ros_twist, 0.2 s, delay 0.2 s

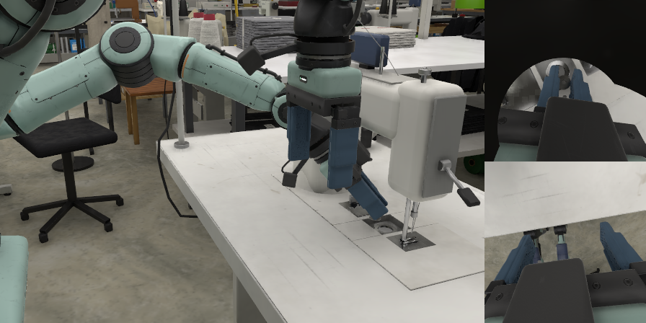R 388 -184 183, 0 0 -100, 0 -100 0, 94. L 580 -62 38, 54 -39 -75, -58 -82 0, 19. Camera 99 -682 390, 33 88 -34, 94 -35 0

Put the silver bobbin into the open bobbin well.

right_twist: {linear: {x: 0.000, y: 0.000, z: 0.000}, angular: {x: 0.00, y: 0.00, z: 0.00}}
right_gripper: {position: 0.094}
left_twist: {linear: {x: 0.000, y: 0.000, z: 0.000}, angular: {x: 0.00, y: 0.00, z: 0.00}}
left_gripper: {position: 0.014}
